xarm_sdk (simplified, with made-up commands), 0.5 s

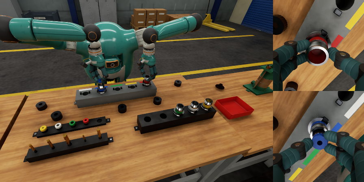R 353 -78 143, -1 1 -100, -77 -64 1, 16, tips 0 -17 145, 12 16 146, -12 16 147. L 351 186 119, 0 2 -100, -87 -49 -1, 26, tips 0 22 144, 12 -20 146, -12 -22 146. Base. Camera 969 -61 549, -74 22 -63, 26 96 3
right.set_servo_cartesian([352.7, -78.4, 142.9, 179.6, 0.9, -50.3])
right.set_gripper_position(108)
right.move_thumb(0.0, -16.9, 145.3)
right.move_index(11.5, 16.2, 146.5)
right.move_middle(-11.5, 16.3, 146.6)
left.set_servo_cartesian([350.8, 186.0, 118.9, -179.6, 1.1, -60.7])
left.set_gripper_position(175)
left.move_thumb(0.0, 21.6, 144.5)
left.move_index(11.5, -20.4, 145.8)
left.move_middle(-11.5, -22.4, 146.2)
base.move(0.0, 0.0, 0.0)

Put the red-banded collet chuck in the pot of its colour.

right.set_servo_cartesian([352.5, -78.4, 143.6, 179.7, 0.9, -50.3])
right.set_gripper_position(9)
right.move_thumb(0.0, -5.8, 141.2)
right.move_index(11.5, 7.0, 143.5)
right.move_middle(-11.5, 6.9, 143.6)
left.set_servo_cartesian([351.0, 186.5, 106.2, -179.5, 1.1, -60.7])
left.set_gripper_position(73)
left.move_thumb(0.0, -4.6, 132.0)
left.move_index(11.5, 0.7, 137.7)
left.move_middle(-11.5, 1.3, 137.4)
base.move(-0.1, 0.1, 0.0)
